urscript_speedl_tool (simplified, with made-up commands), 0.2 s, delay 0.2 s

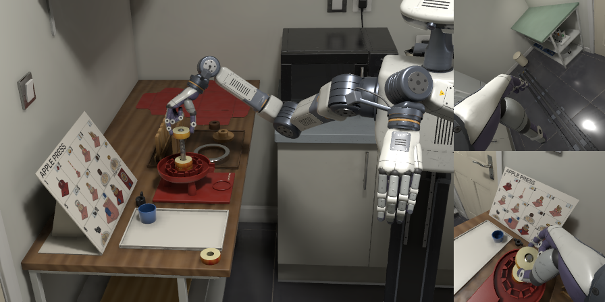R -180 837 1778, 3 92 -39, -99 -3 -15, 32, tips 16 14 124, 15 78 125, 6 45 63, -10 43 56, -22 42 51. L 285 642 1015, 0 100 0, 31 0 95, 96, tips 15 12 123, 21 -106 124, 4 -106 125, -13 -107 122, -28 -104 102. Base. Camera 1059, -2 46 89, 100 4 0

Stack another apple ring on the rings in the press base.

right: speedl(in_tool([-0.060, -0.004, 0.140, 0.00, 0.00, 0.00]), a=5)
right: rq_move(208)
right: set_thumb([0.000, 0.000, 0.000])
right: set_index([0.000, 0.000, 0.000])
right: set_middle([0.000, 0.000, 0.000])
right: set_ring([0.000, 0.000, 0.000])
right: set_little([0.000, 0.000, 0.000])
left: speedl(in_tool([0.000, 0.000, 0.000, 0.00, 0.00, 0.00]), a=5)
left: rq_move(0)
left: set_thumb([0.000, 0.000, 0.000])
left: set_index([0.000, 0.000, 0.000])
left: set_middle([0.000, 0.000, 0.000])
left: set_ring([0.000, 0.000, 0.000])
left: set_little([0.000, 0.000, 0.000])
set_base([0.000, 0.000, 0.00])
